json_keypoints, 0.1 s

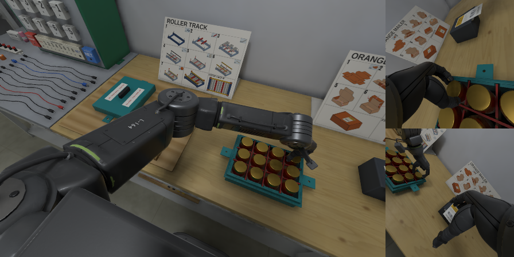R 356 -423 243, 0 0 -100, 97 25 0, 81, tips 13 -10 103, 18 89 104, 3 90 105, -11 90 102, -24 88 86. L 511 -183 75, -1 1 -100, -71 70 1, 38, tips 12 -13 104, 20 -64 105, 5 -64 105, -9 -36 47, -18 -35 43. Base. Head 23 52. Camera 122 26 586, 56 24 -79, 39 -92 0
{"right": {"points": [356.1, -423.3, 362.6, 307.6, -436.1, 242.5, 404.9, -410.5, 242.6], "thumb": [12.5, -10.4, 103.3], "index": [17.7, 89.0, 104.3], "middle": [3.3, 89.6, 105.3], "ring": [-10.5, 89.9, 102.2], "little": [-23.7, 87.8, 85.8]}, "left": {"points": [511.3, -184.3, 195.0, 490.1, -163.0, 75.2, 531.3, -203.9, 74.7], "thumb": [12.1, -12.8, 104.3], "index": [19.5, -63.6, 105.2], "middle": [5.0, -63.5, 105.4], "ring": [-8.6, -35.9, 46.7], "little": [-18.3, -35.1, 42.5]}, "base": [0.0, 0.0, 0.000], "head": [0.399, 0.909]}

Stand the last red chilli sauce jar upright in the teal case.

{"right": {"points": [356.0, -423.1, 362.7, 307.5, -436.0, 242.7, 404.8, -410.4, 242.8]}, "left": {"points": [515.9, -165.0, 235.0, 489.6, -141.9, 115.4, 540.6, -186.2, 114.7], "thumb": [12.1, -7.9, 104.3], "index": [19.5, -69.2, 105.2], "middle": [5.0, -69.6, 105.4], "ring": [-8.6, -34.9, 47.7], "little": [-18.3, -35.1, 43.5]}, "base": [0.0, 0.1, 0.000]}
